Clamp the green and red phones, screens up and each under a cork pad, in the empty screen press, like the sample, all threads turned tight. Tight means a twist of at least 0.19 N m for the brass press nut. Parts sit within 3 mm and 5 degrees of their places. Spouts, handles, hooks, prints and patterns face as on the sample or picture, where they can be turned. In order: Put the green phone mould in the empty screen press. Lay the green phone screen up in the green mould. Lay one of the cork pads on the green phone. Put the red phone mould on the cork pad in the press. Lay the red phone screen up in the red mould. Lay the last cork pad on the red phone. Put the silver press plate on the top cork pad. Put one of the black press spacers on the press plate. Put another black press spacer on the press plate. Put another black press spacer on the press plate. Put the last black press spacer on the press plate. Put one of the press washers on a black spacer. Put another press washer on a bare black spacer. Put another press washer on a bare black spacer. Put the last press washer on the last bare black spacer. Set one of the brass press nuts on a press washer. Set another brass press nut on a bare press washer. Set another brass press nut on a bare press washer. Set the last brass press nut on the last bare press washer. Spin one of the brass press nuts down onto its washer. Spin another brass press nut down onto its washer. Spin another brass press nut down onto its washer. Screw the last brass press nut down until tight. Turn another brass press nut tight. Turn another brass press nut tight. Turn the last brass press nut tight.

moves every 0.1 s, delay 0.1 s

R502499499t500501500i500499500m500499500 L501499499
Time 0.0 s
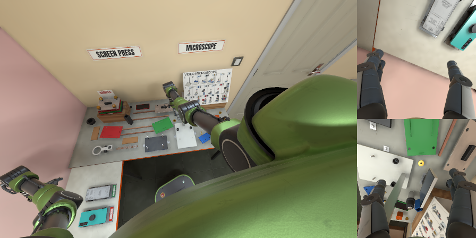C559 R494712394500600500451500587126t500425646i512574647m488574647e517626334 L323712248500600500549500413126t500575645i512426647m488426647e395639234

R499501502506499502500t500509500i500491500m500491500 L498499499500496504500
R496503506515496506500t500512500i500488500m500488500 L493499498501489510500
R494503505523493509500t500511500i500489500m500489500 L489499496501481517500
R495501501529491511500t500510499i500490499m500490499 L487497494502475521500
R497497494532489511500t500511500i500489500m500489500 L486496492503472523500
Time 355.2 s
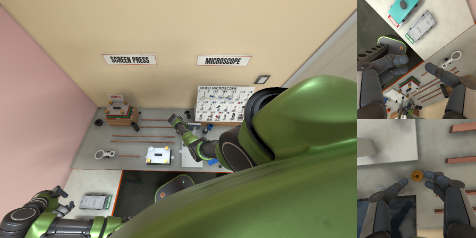C559 R512749363500600500400500502033t500474645i512524647m488525647e530654295 L371675240500600500434500575030t500524630i512477631m488477631e458658213

R501506499
R501506500
R500506500
R500506500
R500506499
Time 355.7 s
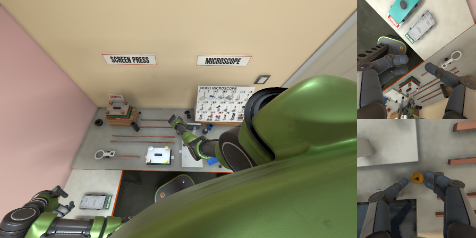C559 R512752363500600500400500502033t500474645i512524647m488525647e529653297 L371675240500600500434500575030t500524630i512477631m488477631e458658213

hold
R501502499
hold
hold
R501500499500501500500t500504500i500495500m500496500
Rt500505500m500495500
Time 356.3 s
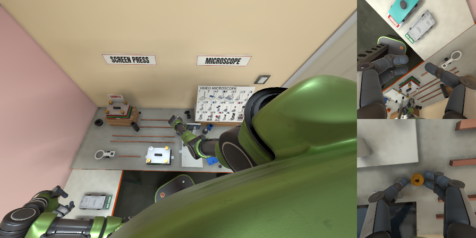C559 R512753363500600500400500502033t500474645i512524647m488525647e529653298 L371675240500600500434500575030t500524630i512477631m488477631e458658213

Rt500505500i500495500m500495500
Rt500505500i500494500m500495500
Rt500505500i500495500m500495500
Rt500505500i500494500m500495500
Rt500499500i500499500m500495500
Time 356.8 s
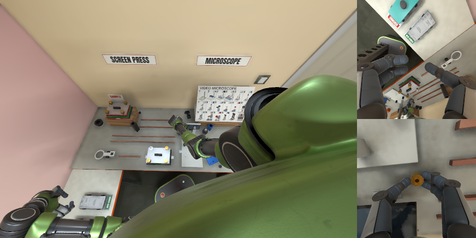C559 R512753363500600500400500503020t500481646i512518647m488517647e529653298 L371675240500600500434500575030t500524630i512477631m488477631e458658213

Rt500503499i500496499m500498499
R501498499t500508497i500493497m500495498
R501496499t500514495i500490496m500493497
R501492500t500515495i500489496m500491497
R500489499
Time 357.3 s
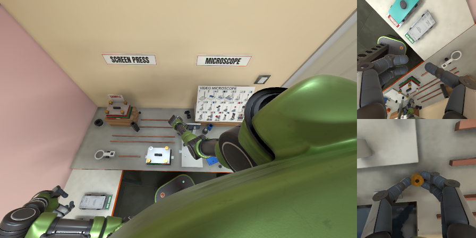C559 R512753363500600500400500503017t500483645i512517647m488516647e529653297 L371675240500600500434500575030t500524630i512477631m488477631e458658213

R500491499t500512495i500489496
Ri500488496m500490496
hold
hold
hold
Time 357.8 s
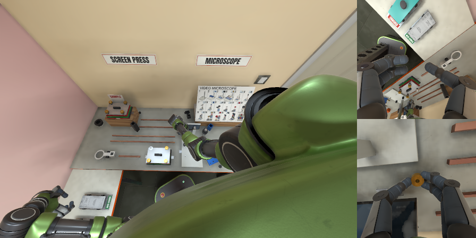C559 R512751363500600500400500503017t500483645i512517647m488516646e530654296 L371675240500600500434500575030t500524630i512477631m488477631e458658213

R497485498500506500500
R492471494501512501500
R480460486506521504500
R470457477511528508500
R461462470515534513500
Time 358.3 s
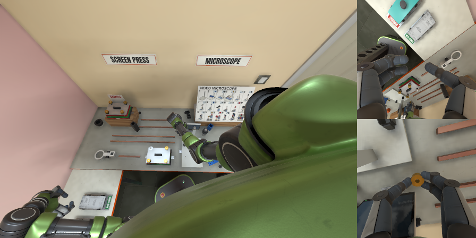C559 R507741360497600506402496521017t500483645i512517647m488516646e532655290 L371675240500600500434500575030t500524630i512477631m488477631e458658213

R457468467516537517500
R454475466512539520500
R452480466506541521500
R450484466499543521500
R448487465492544519500
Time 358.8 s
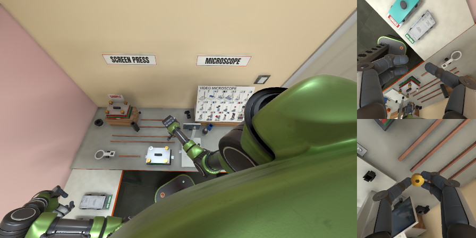C559 R490731350483595525425471559017t500483645i512517647m488516646e537658279 L370675240500600500434500575030t500524630i512477631m488477631e458658214

R447489465487544517500
R445489465483543514500
R444489464481543508500
R442489464478542502500
R442490465478539494500
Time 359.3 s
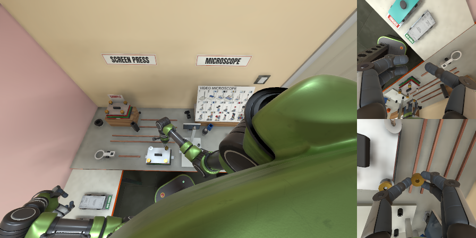C559 R467726335481596519482478596017t500483645i512517647m488516646e534658280 L370675240500600500434500575030t500524630i512477631m488477631e458658213

R443492466478535488500
R451498471482528487500
R462503476487521489500
R476504484493513493500
hold
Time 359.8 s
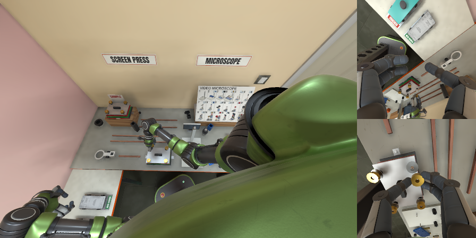C559 R450726324499600501517499599016t500483645i512517647m488516646e520653288 L371676240500600500434500575030t500524630i512477631m488477631e459658213

hold
hold
hold
R501500500
hold
R500502500
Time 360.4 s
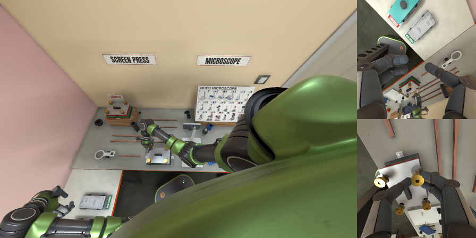C559 R448726323500600500519500598016t500483645i512517647m488516646e519653289 L371675240500600500434500575030t500524630i512477631m488477631e458658213

R499503500
R498505501
R498505501
R498506501
R499506500
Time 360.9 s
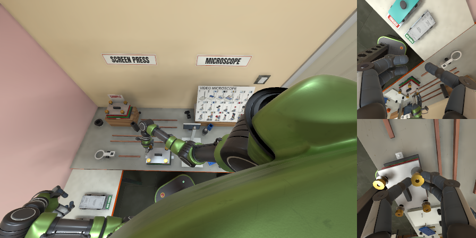C559 R448728323500600500519500598016t500483645i512517647m488516646e518653289 L371675240500600500434500575030t500524630i512477631m488477631e458658213

R500506499
R501506499
R501506499
R501507500
R501507500
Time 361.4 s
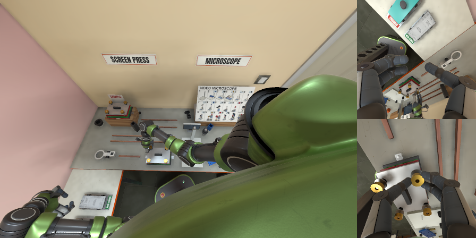C559 R447730323500600500519500598016t500483645i512517647m488516646e517652290 L371675240500600500434500575030t500524630i512477631m488477631e458658213

R501506500
R501504500
R501502500
R501499500
hold
hold
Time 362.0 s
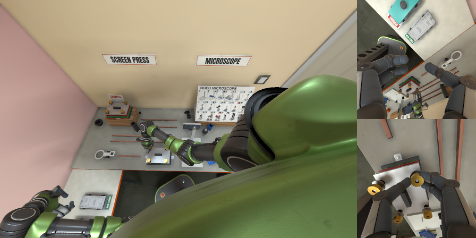C559 R447732324500600500519500598017t500482645i512516647m488515646e516652291 L371675240500600500434500575030t500524630i512477631m488477631e458658214

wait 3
Rt500508497i500493497m500495498
Rt500502500i500498500m500499500
Rt500499500i500501500m500501500
R500498500t500498500i500502500m500502500
R501495499t500497500i500504500m500504500
R501492499t500496500i500506500m500505500
R501487499t500496500m500506500
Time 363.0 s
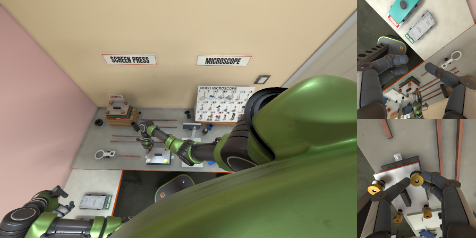C559 R447732324500600500519500598022t500479645i512519647m488518646e516652290 L371675240500600500434500575030t500524630i512477631m488477631e458658213

R501485499t500498500
R501487499
hold
hold
R501498500
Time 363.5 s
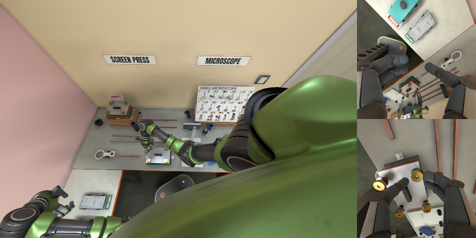C559 R447727323500600500519500598031t500476645i512524647m488523646e518652289 L371675240500600500434500575030t500524630i512477631m488477631e458658213

hold
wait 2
Rt500496500i500504500m500504501
Rt500487500i500512500m500513501
Rt500479500i500520500m500520500
Rt500474500i500525500m500526500
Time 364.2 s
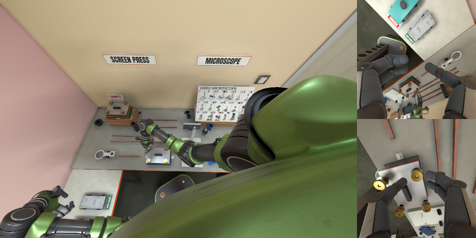C559 R447727323500600500519500598044t500469646i512530647m488530647e518652289 L371675240500600500434500575030t500524630i512477631m488477631e458658213

Rt500473500i500528500m500528500
Rt500474500i500528499m500524500
Rt500479500i500521500m500524499
Ri500515499
Rt500492499
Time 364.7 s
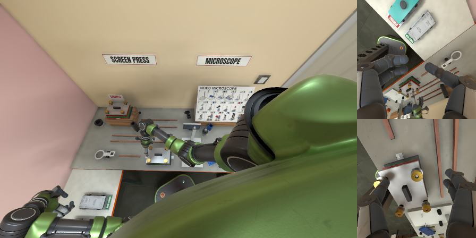C559 R447727323500600500519500598121t500430646i512569647m488569647e518652289 L371675240500600500434500575030t500524630i512477631m488477631e458658213

hold
R502499500500501500500i500501500
R508498501501509499500t500499500
R515496502502519497500
R521494503505531495500
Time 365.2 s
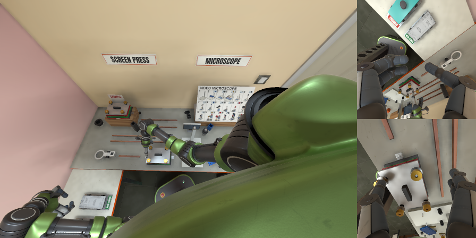C559 R449727324501600501526499596126t500425645i512574647m488574646e520653288 L371676240500600500434500575030t500524630i512477631m488477631e458658213

R524494504506540494500
R526495504508545494500
R525498504509545495500
R522503503509539496500
R517507502507531497500
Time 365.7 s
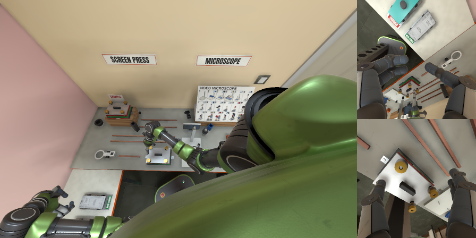C559 R457725326510599507569488571126t500425645i512574647m488574646e529657282 L371675240500600500434500575030t500524630i512477631m488477631e458658213

R511507501505520498500
hold
hold
hold
hold
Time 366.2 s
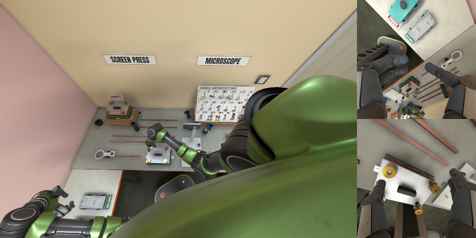C559 R461727326515598509583483553126t500425645i512574647m488574646e534658277 L371675240500600500434500575030t500524630i512477631m488477631e458658213

hold
Lt500502502i500498502m500498502
Lt500513511i500487510m500488510
Lt500532517i500469517m500469517
Lt500543514i500461514m500461514
Lt500536506i500466507m500466507
hold
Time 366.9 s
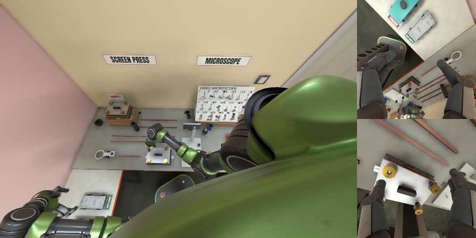C559 R460727326515598509583483553126t500425645i512574647m488574646e534658277 L371675240500600500434500575111t500566647i512438648m488438648e458658213

Lt500509498i500488498m500488498
Lt500504499
Li500496499m500496499
R499501501 L507504504500501499500
R496504505 L516513512500503496500
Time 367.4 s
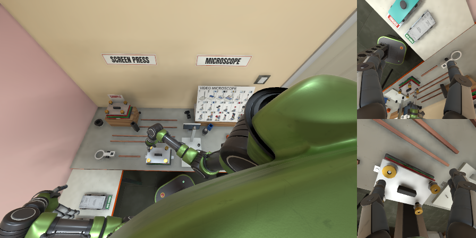C559 R460727326515598509583483553126t500425645i512574647m488574646e534658277 L371675240500600500434500575126t500575645i512426647m488426647e458658213

R493505509 L529524522500506491500
R494504513 L540535531501509485500
R496502516 L548542538502512480500
R499500519 L552547541503515476500
R503500520 L554549543504517473500
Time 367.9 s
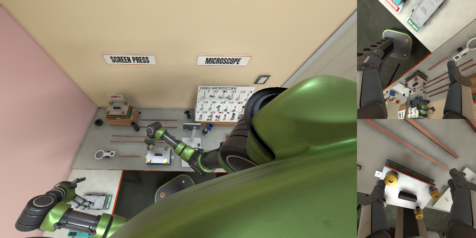C559 R458729331515599509583483553126t500424645i512574647m488574646e531657280 L383687251516599500443509581126t500575645i512426647m488426647e462658211

R507500520 L554549543506518470500
R511500517t500504502 L555549544508519469500
R516500513t500507503 L555549544510518467500
R521500506t500509504 L555550544512518467500
R524500497t500510504 L556550544513516467500
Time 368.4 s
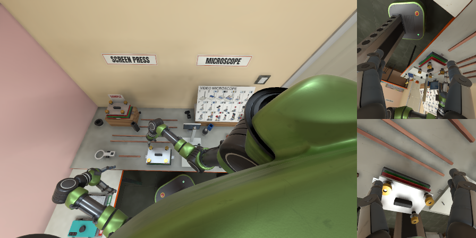C559 R461729338514599509583483553126t500420643i512574647m488574646e530656283 L405706267554584499471520594126t500575645i512426647m488426647e458658210

R522500488t500508503 L556550544514514468500
R517501480t500505502 L556550543515512470500
R508501477 L555549542514510473500
R498500479t500497499 L552549540513508476500
R490500484t500495498 L547545535511506480500
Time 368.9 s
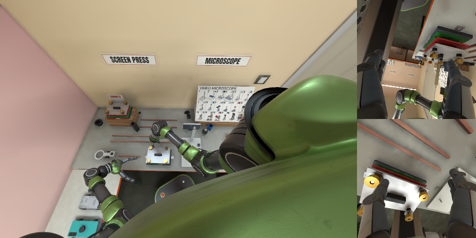C559 R466729333515598509583483553124t500433648i512574647m488574646e534658278 L429727286585553497498508600126t500575646i512426647m488426647e441658221

R484500489t500492497 L539540525509503485500
R481500496t500490496 L528529515506501491500
R480499504t500489496 L516517507
R482498511501502501500t500488495
R484498519t500490496
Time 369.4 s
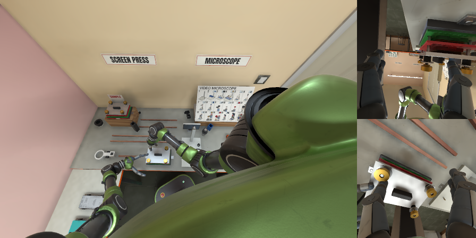C559 R461730329515599509581483556126t500425645i512574647m488574646e532658279 L439738293591541498502500600126t500575646i512426647m488426647e432656231

R493499520
R502499519t500501501
R510499515t500503502
R516499510t500505502
R519499505t500507503
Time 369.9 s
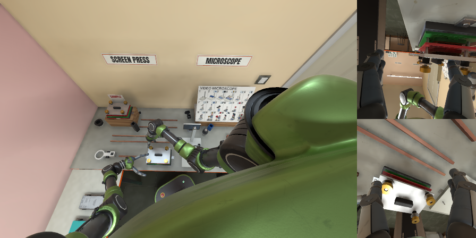C559 R460729337514599509583483553126t500417642i512574647m488574646e530657282 L440738292591541498502500600126t500575646i512426647m488426647e434656230

R521500497t500509504
R520501488t500510504
R517501480t500507503
R511502474t500504501 L502499498
R499500476t500498499
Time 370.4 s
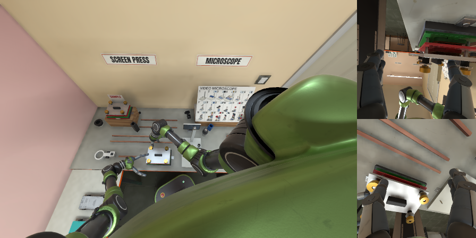C559 R466729334514599509584483551126t500430647i512574647m488574646e534657279 L440738292591541498502500600126t500575646i512426647m488426647e433656229

R490500482t500496499
R483500489t500493498
R480500497t500491497
R480499504t500491496
R481499511t500490496
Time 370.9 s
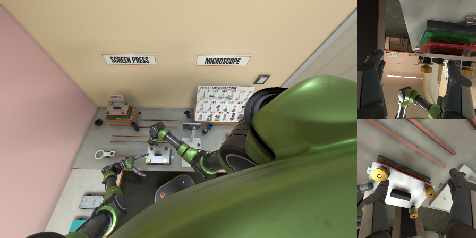C559 R463730329515598508582483554126t500431648i512574647m488574646e533658278 L440738293591541498502500600126t500575646i512426647m488426647e432656231

R484498519t500491496
R492499521
R501499520t500501500
R510499516t500503502
R516499511t500505502
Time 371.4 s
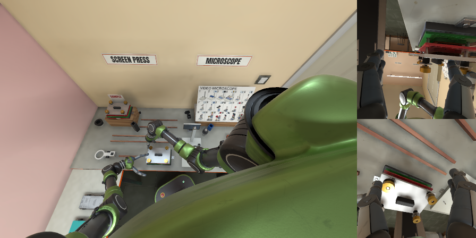C559 R459730335515599509583483553126t500418642i512574647m488574646e530656282 L441738293591541498502500600126t500575646i512426647m488426647e434656230

R520499504t500506503
R521500497t500509504
R520501488t500509504
R517501480t500507503
R510502474
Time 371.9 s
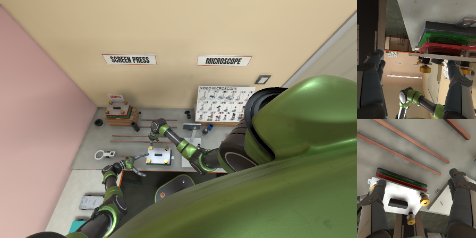C559 R465729336514599510585483551126t500428647i512574647m488574646e533657280 L441738292591541498502500600126t500575646i512426647m488426647e434656229

R499500476t500499500
R493500482t500496499
Rt500494498
Rt500492497
Rt500492497
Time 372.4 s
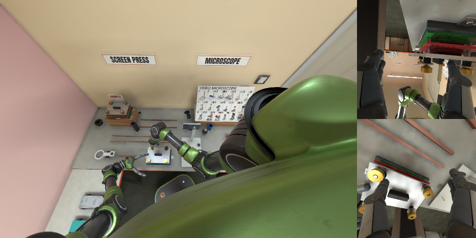C559 R465730330515598509583482553126t500430648i512574647m488574646e535658277 L440738293591541498502500600126t500575646i512426647m488426647e433656231

R498499500t500491496
hold
Rt500492496
hold
Rt500494497
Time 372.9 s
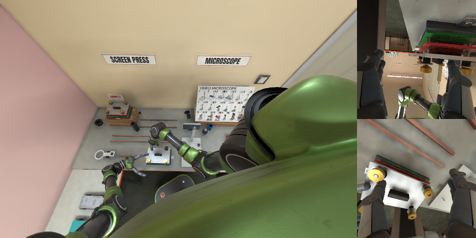C559 R465730330515598509582482554126t500424645i512574647m488574646e535658277 L440738293591541498502500600126t500575646i512426647m488426647e433656231

L499503499500500499500
L498505499501501499500
L498506499
Rt500498499 L499505500
hold
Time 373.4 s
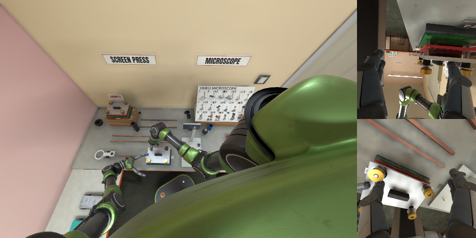C559 R465730330515598509582482554126t500423644i512574647m488574646e535658277 L440740293592540498503499600126t500575646i512426647m488426647e430655233

hold
Rt500499500
hold
Rt500499500
hold
R498498501t500500499
R493499501t500500499
R488499501t500500499
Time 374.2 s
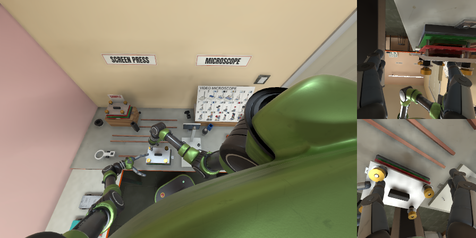C559 R464730330515598509582482554126t500424645i512574647m488574646e534658278 L439740293592540499503497600126t500575646i512426647m488426647e429655234

R484499503t500499500
R482498507
R484498513 L500502499
R489499517t500502501 Lt500499500
R496499518t500504502
